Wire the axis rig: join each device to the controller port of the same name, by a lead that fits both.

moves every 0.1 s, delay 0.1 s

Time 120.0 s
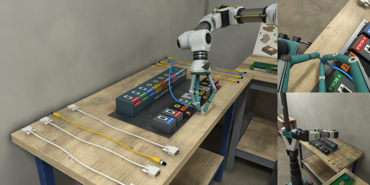C524 R567617481499590457410518540013t500481699i503501696m483504703e614538586

R496476502
R498485501i504504505
Ri504505505
Ri503506505
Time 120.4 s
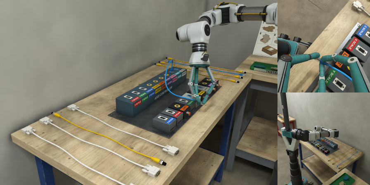C524 R566609482499590457410518540013t500482699i502500696m483504703e615535587

Ri496507502m513493495
Ri488506498m512494496
Ri480501493m511497497
hold
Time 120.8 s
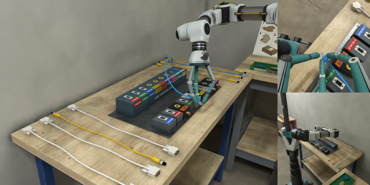C524 R566609482499590457410518540015t500482699i511509703m491500701e615534587

hold
hold
hold
hold
